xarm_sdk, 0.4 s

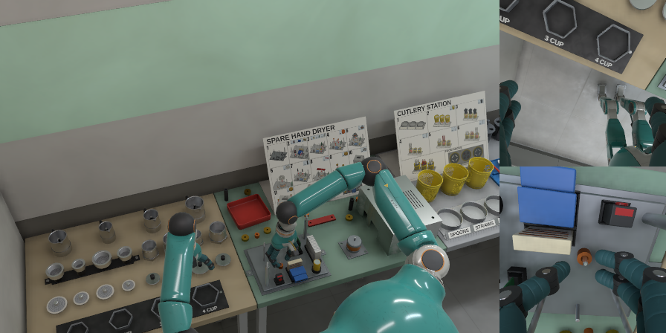R 467 -16 914, 3 3 -100, 18 98 4, 25, tips 0 -22 145, 12 21 146, -12 20 147. L 485 328 1085, 0 0 -100, 0 -100 0, 126, tips 0 75 145, 12 -74 147, -12 -74 147. Base. Camera -331 736 2346, 58 -45 -68, -62 -78 -1
right.set_servo_cartesian([467.3, -16.5, 914.1, 177.8, 1.2, 169.8])
right.set_gripper_position(170)
right.move_thumb(0.0, -21.7, 145.2)
right.move_index(11.5, 20.7, 146.3)
right.move_middle(-11.5, 20.5, 146.6)
left.set_servo_cartesian([484.6, 327.9, 1085.1, 180.0, 0.0, 0.0])
left.set_gripper_position(850)
left.move_thumb(0.0, 75.1, 145.4)
left.move_index(11.5, -74.0, 146.6)
left.move_middle(-11.5, -74.0, 146.6)
base.move(0.0, 0.0, 0.0)

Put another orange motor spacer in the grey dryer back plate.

right.set_servo_cartesian([484.2, -51.8, 990.5, 178.2, 0.8, 169.8])
right.move_thumb(0.0, -21.9, 145.2)
right.move_index(11.5, 20.8, 146.3)
right.move_middle(-11.5, 20.6, 146.5)
left.set_servo_cartesian([484.4, 327.8, 1085.2, 180.0, 0.0, 0.0])
base.move(0.0, 0.1, 0.0)
